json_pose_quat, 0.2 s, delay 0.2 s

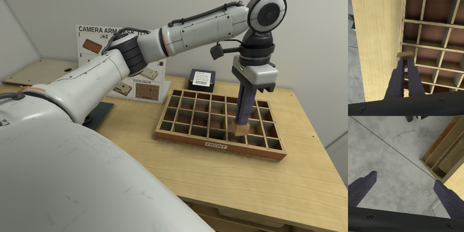R 335 -368 162, 0 0 -100, 53 85 0, 128. L 493 106 141, -5 -18 -98, 72 68 -16, 8. Base. Head 41 46. Camera 131 53 469, 52 46 -72, 66 -75 0
{"right": {"position": [0.335, -0.368, 0.162], "rotation": [0.002, 0.277, 0.961, 0.001], "gripper": 0.128}, "left": {"position": [0.493, 0.106, 0.141], "rotation": [0.015, 0.391, 0.916, -0.093], "gripper": 0.008}, "base": [0.000, 0.000, 0.000], "head": [0.722, 0.803]}

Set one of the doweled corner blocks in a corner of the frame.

{"right": {"position": [0.335, -0.368, 0.161], "rotation": [0.001, 0.277, 0.961, 0.001]}, "left": {"position": [0.549, 0.011, 0.137], "rotation": [0.028, 0.498, 0.860, -0.109], "gripper": 0.000}}
